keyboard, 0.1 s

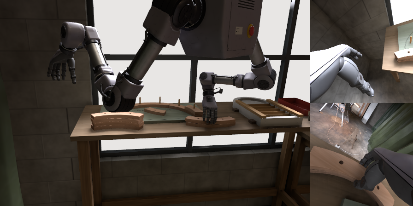R 327 475 1266, 0 100 0, 0 0 -100, 45, tips 15 16 124, 23 75 125, 5 76 125, -13 74 122, -33 73 109. L -377 202 1017, 0 100 0, 73 0 -68, 96, tips 15 12 123, 26 -105 124, 5 -106 125, -16 -106 122, -40 -102 103. Base. Camera 493, 0 29 96, 100 -1 0

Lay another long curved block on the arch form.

R> x17 thumb 0 -1 1
